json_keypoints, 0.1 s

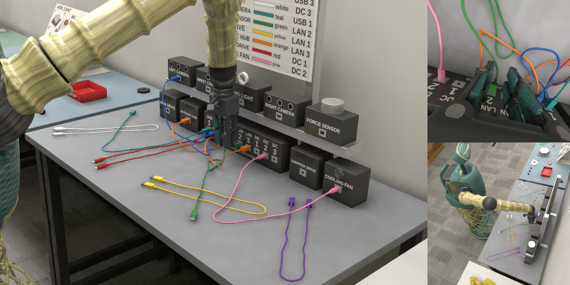R 805 -172 74, 9 -1 -100, 7 100 0, 26. Camera -379 -1265 751, 66 64 -39, 70 -71 1
{"arm": {"points": [794.1, -171.0, 193.6, 803.1, -194.9, 74.1, 806.5, -148.9, 74.1]}}

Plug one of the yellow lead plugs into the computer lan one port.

{"arm": {"points": [763.3, -170.1, 204.4, 777.1, -191.6, 84.9, 770.8, -145.8, 84.8]}}
